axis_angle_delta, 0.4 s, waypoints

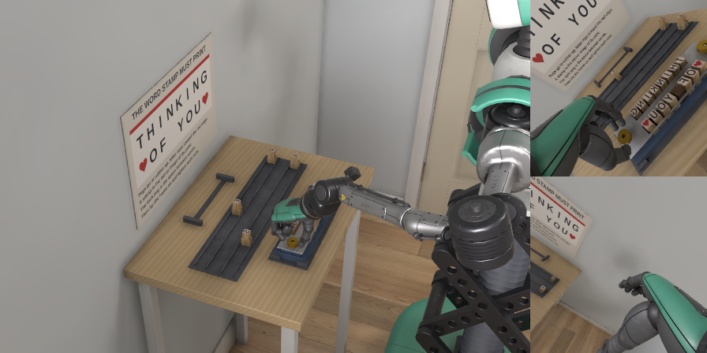R 441 -179 1278, 0 0 -100, 100 0 0, 96, tips 15 -12 123, 21 106 124, 4 106 125, -13 107 122, -28 104 102. L 426 337 898, 1 0 -100, -96 27 -1, 30, tips 15 -24 124, 24 -69 125, 6 -69 125, -10 -40 66, -21 -39 60. Base. Camera 45 1426 1939, 30 -74 -60, -92 -38 0

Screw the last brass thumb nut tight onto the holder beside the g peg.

right position: 0.0 0.0 0.0
left position: 0.2 0.0 0.1; rotation: 0.00 -0.02 1.00 40.6; gripper: 3.0; thumb: 0.0 0.0 0.0; index: 0.0 0.0 0.0; middle: 0.0 0.1 0.0; ring: 0.0 0.0 0.0; little: -0.1 0.0 -0.1
base: 0.0 0.0 0.0
